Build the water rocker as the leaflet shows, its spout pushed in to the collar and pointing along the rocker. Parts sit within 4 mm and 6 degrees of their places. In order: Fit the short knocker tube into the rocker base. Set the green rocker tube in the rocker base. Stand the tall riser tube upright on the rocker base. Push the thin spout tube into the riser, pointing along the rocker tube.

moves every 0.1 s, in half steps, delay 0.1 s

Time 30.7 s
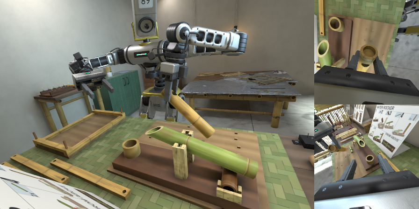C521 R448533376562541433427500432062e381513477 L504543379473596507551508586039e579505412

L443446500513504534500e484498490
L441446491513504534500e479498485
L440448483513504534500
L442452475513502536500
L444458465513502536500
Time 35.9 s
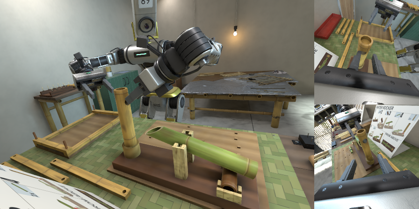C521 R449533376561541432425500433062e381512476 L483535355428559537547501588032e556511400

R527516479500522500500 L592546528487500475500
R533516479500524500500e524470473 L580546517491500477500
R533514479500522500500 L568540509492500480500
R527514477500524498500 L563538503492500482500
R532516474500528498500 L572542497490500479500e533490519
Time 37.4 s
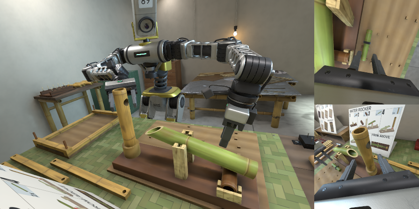C521 R468543362520540411402500478062e405522461 L543575343480597511546500589032e570513407

hold
hold
hold
hold
hold
R502510480 L500518500498500498500
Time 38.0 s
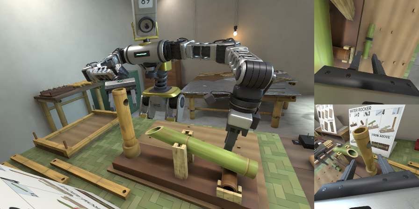C521 R468543362520540411402500478062e405522461 L545576342482598509546500589032e570513407

R505520458502500500500 L498538502
R511524451 L496546501
R512520455 L498540502
R510518463 L498530502
R506514471 L498522502
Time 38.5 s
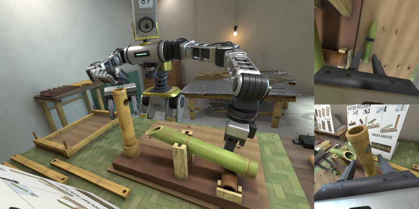C521 R470548352520541411402500478062e415522457 L544585342483598509546500589032e569517406

R504508482 L498514502
R502504492 L498508500
hold
R500500498 L500500500
hold
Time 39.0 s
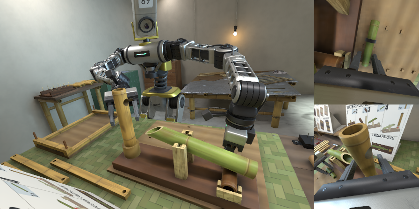C521 R471549348520541411402500478062e418523456 L543588342483598509546500589032e568518406

R500500500500500500460 L500500500500498500468
R500500500500500500460 L500500500
R500500500500500500460
R500500500500500500490
R500500500500500500490
R500500500500500500490
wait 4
L498488502
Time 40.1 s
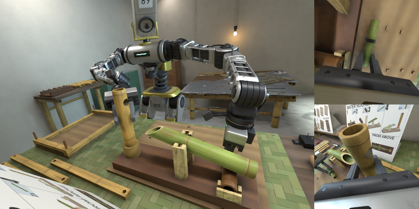C521 R471549348520541411402500478039e418522456 L544588343483598509546500589019e568518406

L495474503
L487454512
L475438521
L460428532
L446426540
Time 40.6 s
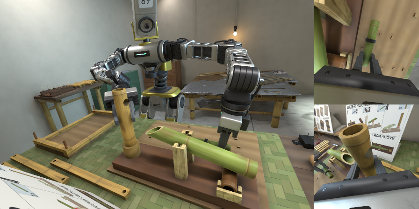C521 R471549348520541411402500478039e418522456 L538575347483598508546500589019e574513409

L437426535
L432428528500500500500
L430428513498500500500
L429428499496502499500e465478474
L429432478497502497500e446474466
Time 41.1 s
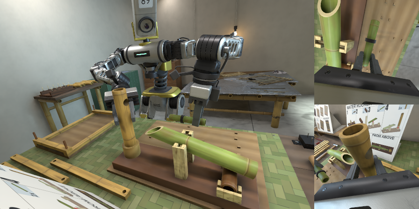C521 R471549348520541411402500478039e418522456 L521555352484598507546502589019e571508407

L432434465497500497500
L433438453496500499500
L434444447494500499500
L436456455
L439466470497500497500
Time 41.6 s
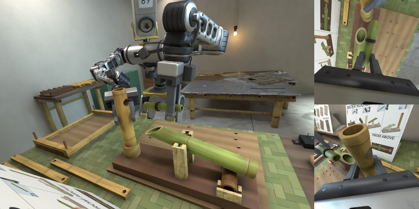C521 R471549348520541411402500478039e418522456 L503540341485599504546503589019e549501398

L454480486
L472492498
L489498502
hold
hold
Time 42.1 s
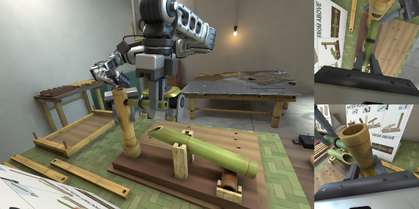C521 R471549348520541411402500478039e418522456 L496537340486599503546504589019e542499397

hold
L493502503500498502500
L487502505
L484502507
L482500508
L477500511
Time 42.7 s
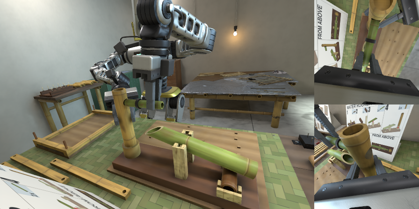C521 R471549348520541411402501478039e418522456 L493537341486599502545505589019e542500397

R500500500500500502500 L470500516
R500500500 L470500514
L472500514
L475500513e494494501
L479500510
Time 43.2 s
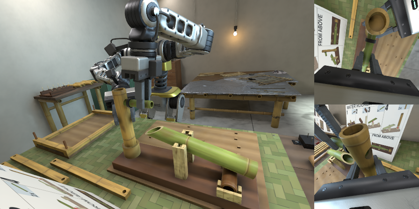C521 R471549348520541411402500478039e418523456 L485537345485599502545505589019e540500396

L489498506
hold
hold
R502500500500500502523 L498500502502500502517
hold
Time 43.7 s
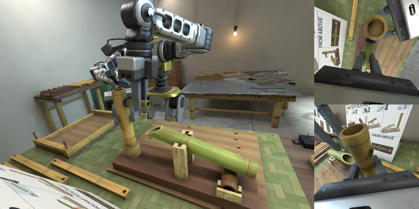C521 R471549348520540411402500478043e418523456 L484537345485599502545505589036e539499396

hold
hold
hold
R498496508 L502490500
R496490520 L504476501
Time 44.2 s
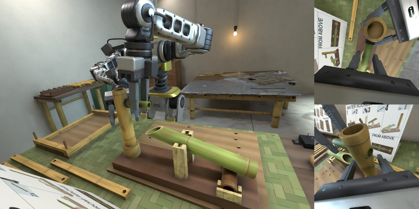C521 R471549349520541411402500478062e418523456 L484537345485599502545505589036e539499396

R490482539 L506454499
R486476554500500498540e445496517 L509436498500500500540
R484470566500500500540e438490521 L511426498500500500540
R485468570500500500534 L510428500500500500540
R485470568 L506446499500500498540
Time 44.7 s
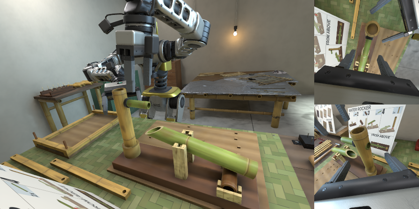C521 R467542363519540411402500479110e404522461 L487521345485599503545505589076e536491397

R487472561 L504468499500500498534
R490478545 L502486498
R494488527
R497496512
hold
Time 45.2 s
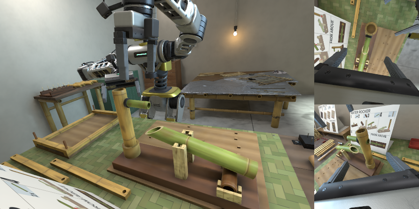C521 R465538374520541411402500479110e396521465 L487516345485599503545504589110e534489398

R500500500
hold
hold
hold
hold
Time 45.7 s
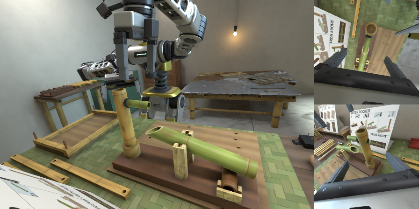C521 R465538374520541411402500479110e396521465 L487516345485599503545504589110e534489398

hold
hold
hold
hold
hold
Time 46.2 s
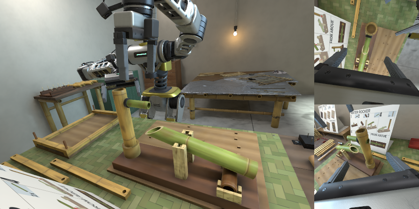C521 R465538374520541411402500479110e396521465 L487516345485599503545504589110e534489398

done
